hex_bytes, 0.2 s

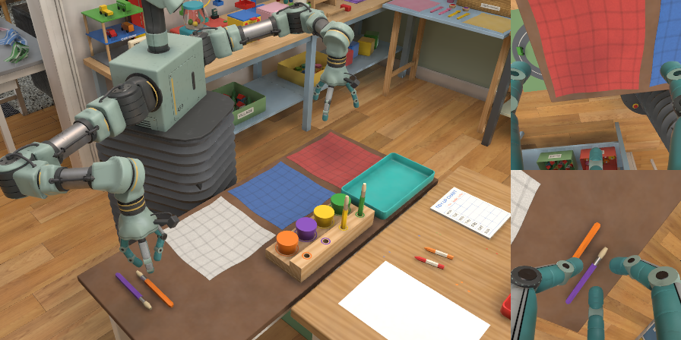R -264 875 839, 12 98 -15, -65 -3 -76, 34, tips 0 -25 146, 22 13 146, -21 13 147. L 251 805 1480, 0 100 0, -39 0 -92, 142, tips 0 82 147, 71 -41 147, -71 -41 147. Base. Camera 1009, -1 59 81, 100 1 0

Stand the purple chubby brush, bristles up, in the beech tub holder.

72F8698538336D688DC37800800800800800800800800800800800800800800800000800800800800800800800800800800800800
